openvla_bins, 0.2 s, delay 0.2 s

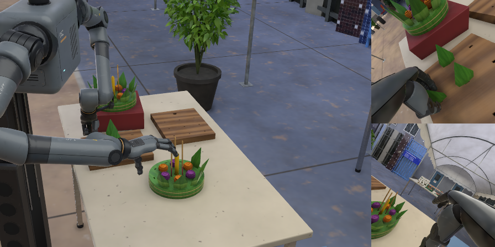R -96 113 1420, 36 62 70, 79 -60 12, 96, tips 17 -13 122, 29 106 123, 6 107 125, -18 107 121. L -387 73 1925, 8 98 16, 33 12 -93, 26, tips 16 -26 124, 25 -68 125, 6 -68 125, -13 -40 67. Base. Camera 1038, 3 -88 -47

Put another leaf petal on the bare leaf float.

128 128 128 128 128 128 255 128 128 128 128 128 128 128 128 128 128 128 128 128 128 128 128 128 128 33 128 126 128 127 130 128 128 130 128 128 128 128 128 128 128
